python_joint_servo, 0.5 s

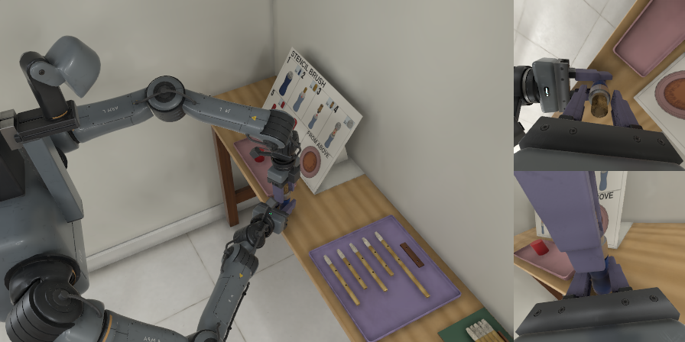R joints 42 16 -71 79 8 -21 -133, 643 99 37, 77 59 -26, 61 -79 0, 33. L joints 99 1 -119 47 -74 26 80, 635 93 93, 0 0 -100, 84 55 0, 45. Torso joints 315. Base. Camera 299 -761 1160, 20 66 -73, 94 -34 -6
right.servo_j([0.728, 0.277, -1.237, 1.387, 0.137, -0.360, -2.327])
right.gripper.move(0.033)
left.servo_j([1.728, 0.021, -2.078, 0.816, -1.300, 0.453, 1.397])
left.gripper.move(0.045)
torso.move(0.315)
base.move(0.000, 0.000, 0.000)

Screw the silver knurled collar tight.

right.servo_j([0.727, 0.276, -1.238, 1.385, 0.137, -0.359, -2.327])
right.gripper.move(0.000)
left.servo_j([1.712, 0.022, -2.038, 0.795, -1.329, 0.420, 1.610])
left.gripper.move(0.001)
